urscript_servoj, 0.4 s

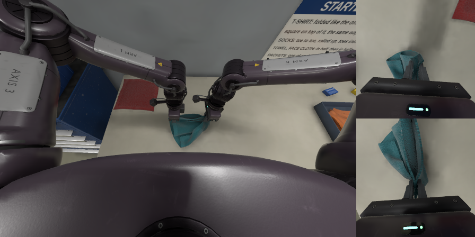R joints 103 42 -122 116 -59 3 -108, 396 -143 107, -4 12 -99, 100 0 -5, 9. L joints 104 10 -120 103 -62 10 91, 395 19 107, -5 3 -100, 100 -1 -5, 14. Torso joints 787. Base. Head 0 63. Camera 119 -2 657, 45 0 -89, 0 -100 0
servoj([1.8048, 0.7315, -2.1324, 2.0317, -1.0360, 0.0585, -1.8895]) # right
rq_move(234) # right
servoj([1.8144, 0.1733, -2.0940, 1.8060, -1.0823, 0.1764, 1.5870]) # left
rq_move(223) # left
set_torso([0.787])
set_base([0.000, 0.000, 0.0000])
set_head([-0.0010, 1.0999])

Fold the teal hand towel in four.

servoj([1.7770, 0.6503, -2.1231, 1.8471, -1.0503, 0.1751, -1.9709]) # right
rq_move(242) # right
servoj([1.7898, 0.1496, -2.1163, 1.6347, -1.0819, 0.2762, 1.4553]) # left
rq_move(237) # left
set_base([0.000, 0.000, -0.0002])
set_head([0.0007, 1.0994])
